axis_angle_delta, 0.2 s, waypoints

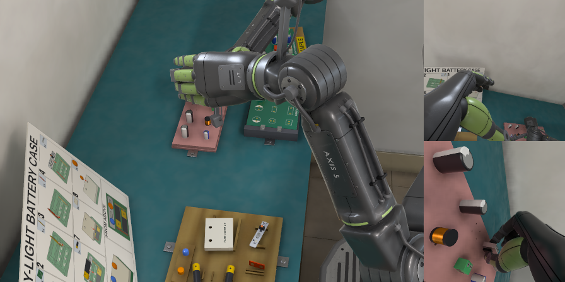R 618 -143 33, 1 -68 -74, 100 0 0, 4, tips 15 32 125, 16 58 126, 7 44 74, -10 40 66, -22 39 59. L 467 283 462, 22 -81 -55, -96 -27 1, 96, tips 15 12 123, 21 -106 124, 4 -106 125, -13 -107 122, -28 -104 102. Base. Camera 310 992 1022, 17 -69 -71, -98 -19 -5

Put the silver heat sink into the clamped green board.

right position: 0.0 0.0 0.5; rotation: 0.40 0.88 0.28 0.1; gripper: 0.0; thumb: 0.1 1.0 -0.3; index: 0.1 -1.0 -0.4; middle: 0.0 0.0 -0.3; ring: 0.0 0.0 -0.3; little: 0.1 0.0 -0.3
left rotation: 0.93 0.36 -0.04 0.1
base: 0.0 0.0 0.0
